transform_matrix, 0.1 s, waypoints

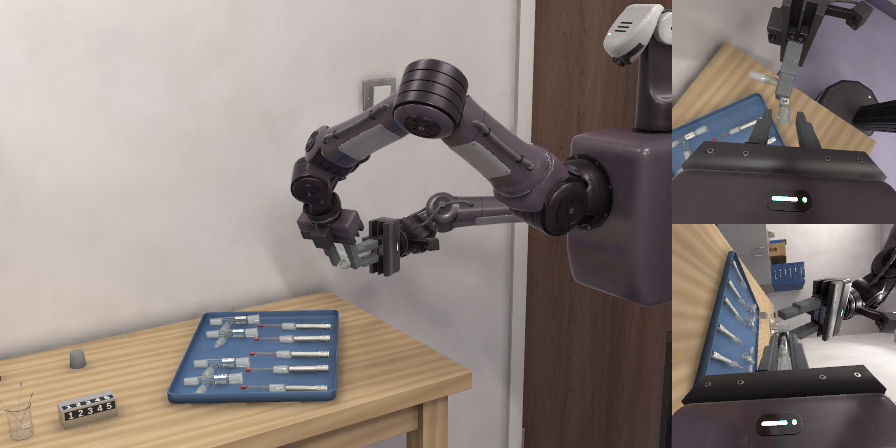R 451 368 149, -34 94 0, 0 0 100, 15. L 426 405 156, 25 -46 -85, -87 -49 1, 34. Camera -916 1177 633, 84 -47 -25, -50 -87 -3
right matrix: -0.939 -0.001 -0.343 0.451 -0.343 0.000 0.939 0.368 -0.001 1.000 0.000 0.149; gripper: 0.015
left matrix: 0.423 -0.870 0.253 0.426 -0.739 -0.493 -0.459 0.405 0.524 0.007 -0.852 0.156; gripper: 0.034

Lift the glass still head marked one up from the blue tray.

right matrix: -0.940 -0.008 -0.340 0.476 -0.340 -0.002 0.940 0.325 -0.008 1.000 -0.001 0.149; gripper: 0.000
left matrix: 0.463 -0.841 0.281 0.420 -0.717 -0.541 -0.439 0.421 0.522 0.002 -0.853 0.164; gripper: 0.032
